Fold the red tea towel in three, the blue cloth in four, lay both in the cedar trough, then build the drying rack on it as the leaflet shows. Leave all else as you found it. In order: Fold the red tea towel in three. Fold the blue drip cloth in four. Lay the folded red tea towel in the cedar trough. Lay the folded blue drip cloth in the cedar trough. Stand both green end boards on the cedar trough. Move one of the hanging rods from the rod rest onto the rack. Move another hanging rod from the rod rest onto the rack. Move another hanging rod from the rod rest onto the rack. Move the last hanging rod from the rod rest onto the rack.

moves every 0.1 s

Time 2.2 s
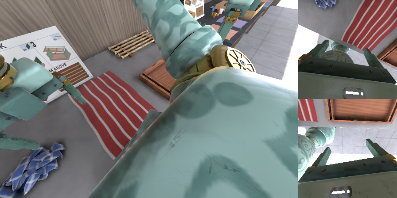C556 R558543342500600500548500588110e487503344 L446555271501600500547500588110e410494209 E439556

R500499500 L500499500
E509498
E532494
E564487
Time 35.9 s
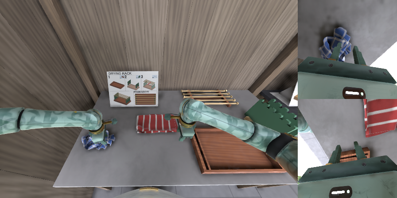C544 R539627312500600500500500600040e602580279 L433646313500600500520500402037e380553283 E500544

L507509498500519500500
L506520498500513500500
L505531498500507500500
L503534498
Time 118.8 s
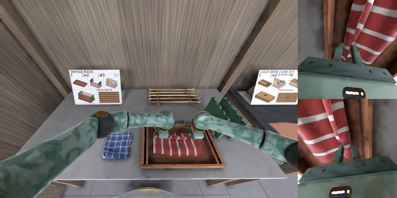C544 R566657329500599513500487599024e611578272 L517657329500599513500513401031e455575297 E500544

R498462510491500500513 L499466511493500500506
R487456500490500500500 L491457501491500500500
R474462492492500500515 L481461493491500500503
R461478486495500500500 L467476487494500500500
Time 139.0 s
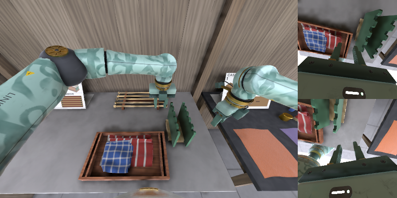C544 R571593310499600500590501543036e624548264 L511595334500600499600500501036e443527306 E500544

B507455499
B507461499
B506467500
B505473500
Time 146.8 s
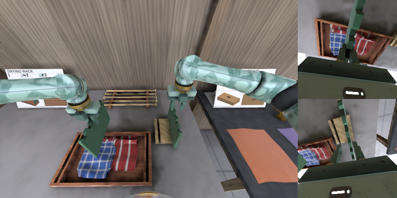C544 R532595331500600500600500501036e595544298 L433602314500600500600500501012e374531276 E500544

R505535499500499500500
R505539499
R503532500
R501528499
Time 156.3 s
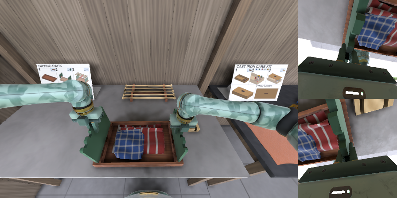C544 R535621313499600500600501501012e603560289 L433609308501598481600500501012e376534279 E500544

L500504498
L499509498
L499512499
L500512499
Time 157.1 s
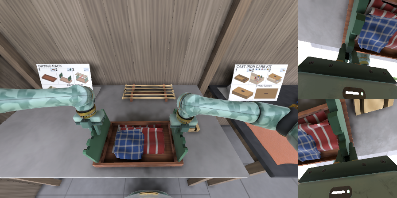C544 R535621313499600500600501501012e603560289 L433616308501598480600500501012e377537280 E500544

R500500499 L499502499499501500500
R500501499 L499502501498501500500
hold
hold
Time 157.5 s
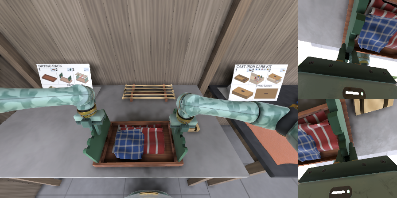C544 R535621313500600500600500501012e603560289 L433616309501598479600499501012e377538281 E500544

L500500499500501501500
hold
hold
R500498500500500500500 L500498500500500500500
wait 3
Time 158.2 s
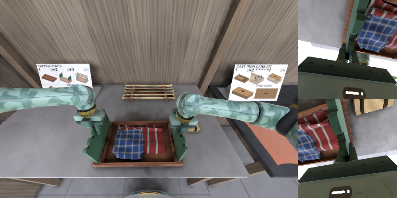C544 R535620313500600500600500501012e603560289 L433616309501598478600499501012e377538281 E500544

R500499499500500500524 L500499499500500500524
hold
hold
L500499500
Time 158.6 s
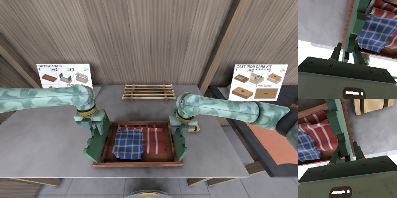C544 R535621313500600500600500501036e603560289 L433616309501598478600499501036e377538281 E500544

R500498500 L500498500
R500482500500501500500 L500483499500501501500
R501462500 L499464499
R503449500 L499452499
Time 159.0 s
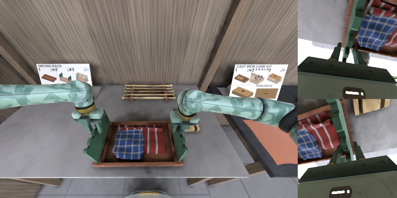C544 R535613313499600500600501500036e603556290 L433609308500598479600500500036e377534280 E500544

R506447502 L497450499
R519459510501495501500 L484460497501503499500
R535476519502490502500 L467474495502506499500
R545489523503487503500 L455488492503509499500
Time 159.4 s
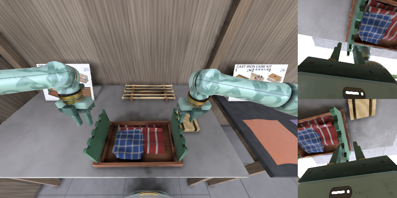C544 R543597317498600502600502507036e610546287 L426594308500598481600499496036e372528272 E500544

R548494524504486504500 L451495492504510500500
R548496525504486504500 L449498492505510500500
R548496525504486504500 L449498492505510499500
R548495525504486504500 L448499492505510499500
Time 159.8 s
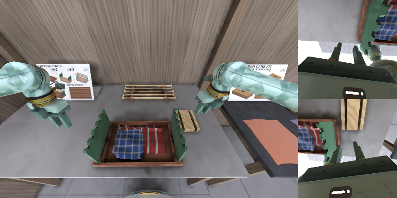C544 R562595328491599506596507527036e620547275 L406592305500599488598498482036e362533254 E500544

R548495525504486503500 L448499491504511500500
R548495525504486503500 L448499491504511500500
R548495525505486504500 L449499492505510500500
R548495525505486504500 L449499492505510500500
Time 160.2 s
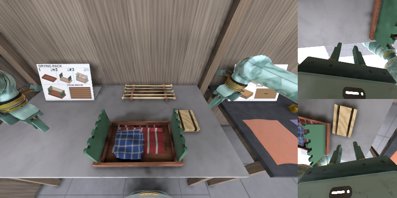C544 R583594338484598509588510546036e624548269 L385592302500600495594498467036e359538237 E500544

R546496524504487503500 L451498491505510500500
R532497517503491502500 L465499494503507500500
R513498507
R502499502 L497499500
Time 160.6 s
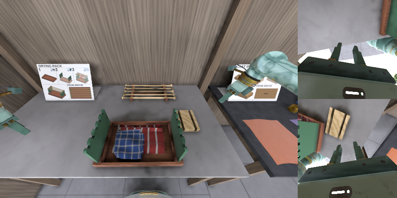C544 R596593345478597510581512558036e624549270 L371592300501600500591499458036e358540229 E500544

hold
L500499499
hold
hold
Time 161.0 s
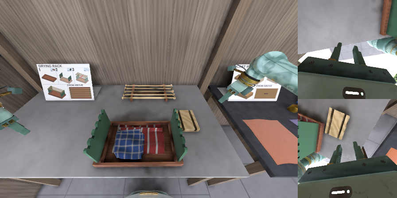C544 R596593345479597511581511558036e624549270 L371592299500600500591500458036e358540229 E500544

R499499500
hold
hold
hold
B500499501
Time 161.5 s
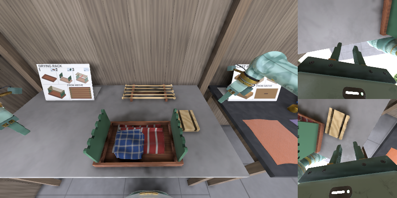C544 R596593345479597511581511558036e624549270 L371592299500600500591500458036e358540229 E500544

B500497507
B499493517
B499488528
B498484538
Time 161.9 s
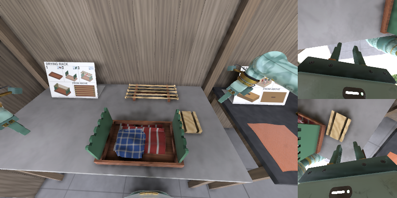C544 R596593345479597511581511558036e624549270 L371592299500600500591500458036e358540229 E500544

B498480547
B498477556
B498473563
B498470570
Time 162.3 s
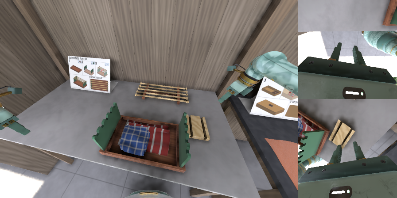C544 R596593345479597511581511558036e624549267 L371592299500600500591500458036e357540232 E500544

B498468575
B498467580
B498465583
B498464585
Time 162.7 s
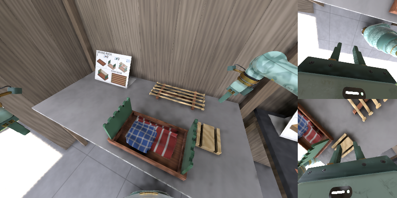C544 R596593345479597510581511558036e623549266 L371592299500600500591500458036e357540233 E500544

B498465584
B499465582
B499466580
B498468576
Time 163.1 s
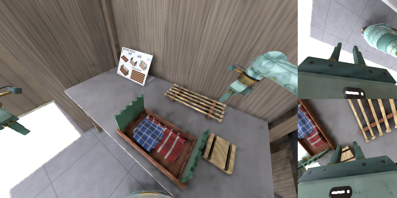C544 R596593345479597510581511558036e623549267 L371592299500600500591500458036e357540233 E500544

B498470571
B498473564
B498476556
B498480547
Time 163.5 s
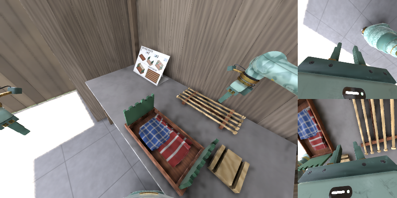C544 R596593345479597510581511558036e623549268 L371592299500600500591500458036e357540231 E500544

B499484538
B499488529
B499492519
hold
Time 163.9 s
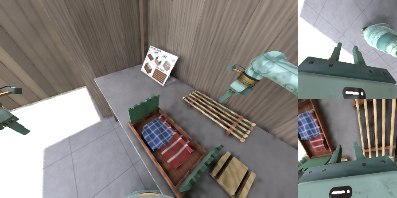C544 R596593345479597510581511558036e623549270 L371592299500600500591500458036e358540229 E500544

hold
hold
hold
hold
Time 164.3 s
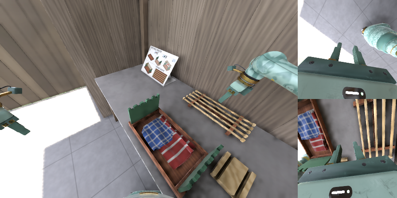C544 R596593345479597511581511558036e624549270 L371592299500600500591500458036e358540229 E500544

R507518503501500499500
R512538507502500497500
R515548510502500497500
R516548510503500497500
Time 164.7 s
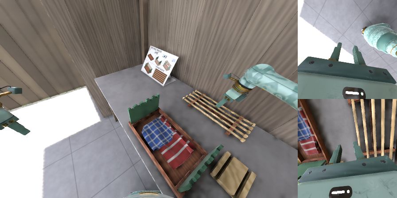C544 R600608348482598512581508558036e622554270 L371592299500600500591500458036e358540229 E500544

R516548509503500497500
R516547509503500496500
R516547510503499496500
R515544509503500496500
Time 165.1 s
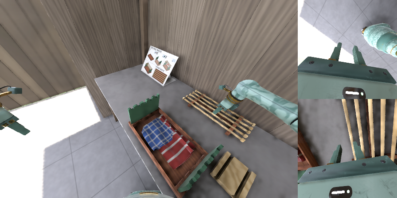C544 R607628352486598515581502559036e618562272 L371592299500600500591500458036e358540229 E500544

R510528505
R504510502
hold
hold
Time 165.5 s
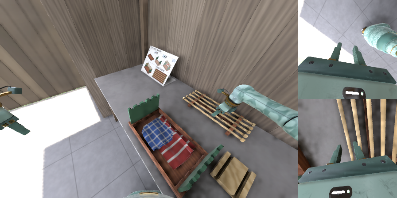C544 R609633354488598517581500558036e616565274 L371592300500600500591500458036e358540229 E500544

E498501
E481503
E453507
E422511
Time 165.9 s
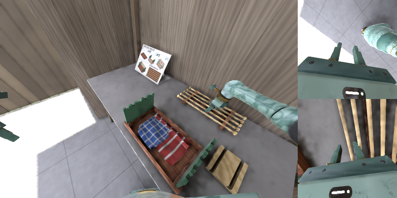C545 R596632364486598515575500566036e611565285 L365592287500600500595500467036e359540215 E494545

E404514
E407513
E433509
hold
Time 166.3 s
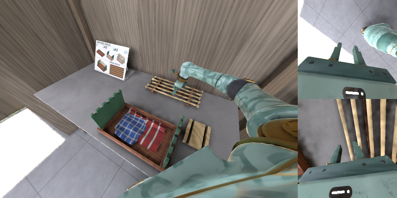C547 R542631391482598510547500588036e585564322 L353591238500600500600500502036e373539168 E474548

hold
hold
hold
hold
hold
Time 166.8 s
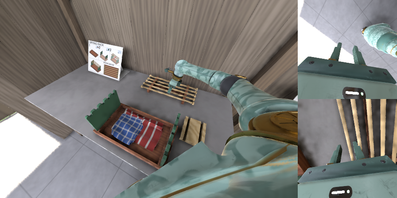C548 R537631392482598509545500590036e582564325 L353590233500600500600500506036e375539165 E472548

R501516500
R501533501
R501537501500499500500
R501529501
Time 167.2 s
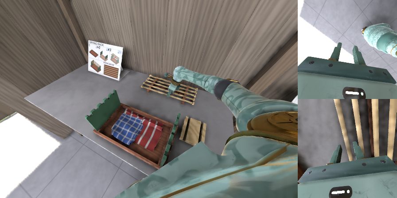C548 R537643393481598509544500590036e577568325 L353590233500600500600500506036e375539164 E472548

R501516500
hold
R501499500
R500499500500500500464
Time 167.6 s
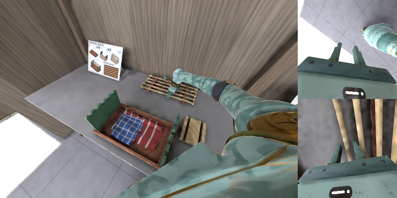C548 R538646393481598509544500590036e575570325 L353590233500600500600500506036e375539165 E472548

hold
hold
hold
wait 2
R500482500
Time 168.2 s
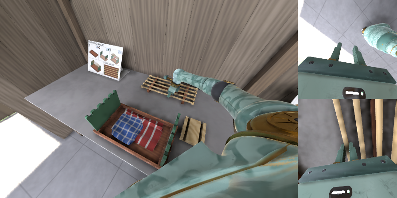C548 R538646393482598509544500590013e575570325 L353590233500600500600500506036e375539164 E472548

R500464500
R498450496499500501500
R495446490498500501500e520475501
R492443486496500502500
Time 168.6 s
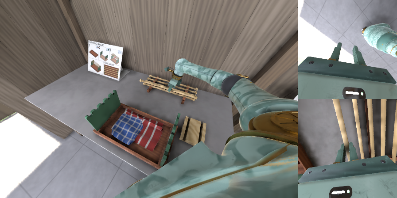C548 R536626391481598508544501590013e583563325 L353591233500600500600500506036e374539165 E472548

R490444484495500502500
R489444483495500502500
R488446481495500502500
R484451474495500502500
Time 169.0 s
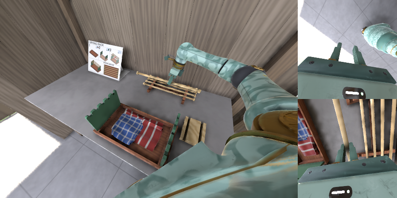C548 R531604383478598502544508589013e588554325 L353591233500600500600500506036e375539165 E472548

R479459466496499502500
R474473459496499502500
R471486454496500502500
R469495451
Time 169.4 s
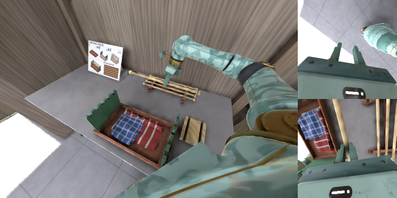C548 R520595366476597498544513589013e591550324 L353591233500600500600500506036e375539165 E472548

R469500450497500501500
R469502450496499501500
R468502450496499502500
R468502450497500502500
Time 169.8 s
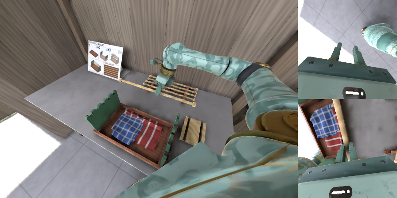C548 R507596346474596495544516588013e590551325 L353591233500600500600500506036e375539165 E472548

R469502449497500501500
R469502449497500501500
R468501450497499502500
R469502451497499502500
